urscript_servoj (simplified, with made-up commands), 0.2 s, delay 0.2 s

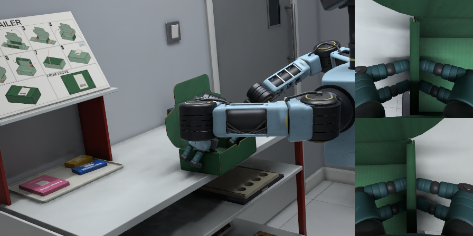R joints 102 39 -112 110 -123 62 -8, 559 -114 871, 58 4 -81, 4 -100 -3, 3, tips 19 -11 107, 19 8 104, -19 9 106, -19 -10 106. L joints 94 37 -99 103 -110 75 -17, 540 117 869, 38 2 -93, 5 -100 0, 9, tips 19 14 108, 19 -12 107, -19 -12 106, -19 14 107. Torso joints 611. Base. Camera -377 1260 1412, 63 -74 -25, -78 -62 -11
right: servoj([1.7801, 0.6728, -1.9549, 1.9241, -2.1486, 1.0822, -0.1347])
right: rq_move(248)
right: set_thumb([0.019, -0.011, 0.107])
right: set_index([0.019, 0.008, 0.104])
right: set_middle([-0.019, 0.009, 0.106])
right: set_ring([-0.019, -0.010, 0.106])
left: servoj([1.6457, 0.6411, -1.7334, 1.8028, -1.9144, 1.3141, -0.2984])
left: rq_move(234)
left: set_thumb([0.019, 0.014, 0.108])
left: set_index([0.019, -0.012, 0.107])
left: set_middle([-0.019, -0.012, 0.106])
left: set_ring([-0.019, 0.014, 0.107])
set_torso([0.611])
set_base([0.000, 0.000, 0.0000])

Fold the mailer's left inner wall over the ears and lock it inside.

right: servoj([1.7796, 0.6703, -1.9557, 1.9219, -2.1492, 1.0837, -0.1347])
right: rq_move(255)
right: set_thumb([0.019, -0.003, 0.103])
right: set_index([0.019, -0.005, 0.090])
right: set_middle([-0.019, -0.004, 0.095])
right: set_ring([-0.019, 0.004, 0.093])
left: servoj([1.6432, 0.6820, -1.7851, 1.9266, -2.2246, 1.2536, -0.1201])
left: set_thumb([0.019, 0.014, 0.107])
left: set_middle([-0.019, -0.012, 0.107])
left: set_ring([-0.019, 0.014, 0.106])
